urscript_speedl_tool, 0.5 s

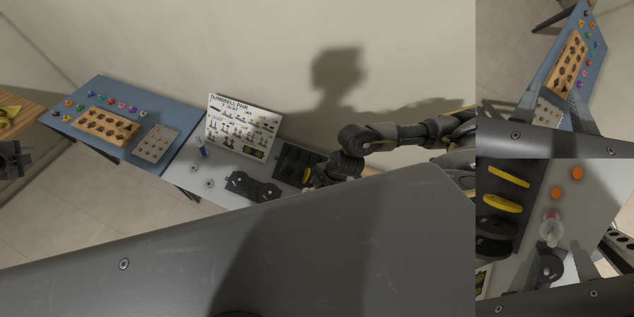R 325 639 205, 0 100 -4, 21 -4 -98, 44. L -708 469 264, -43 71 56, 6 -60 80, 40. Base. Head -14 62. Camera 861, 0 88 47, 100 0 0

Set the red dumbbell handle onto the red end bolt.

speedl(in_tool([0.002, -0.003, 0.010, 0.04, 0.01, -0.07]), a=5) # right
rq_move(152) # right
speedl(in_tool([0.000, 0.000, 0.000, 0.00, 0.00, 0.00]), a=5) # left
rq_move(162) # left
set_base([0.000, 0.000, 0.000])
set_head([0.00, 0.00])
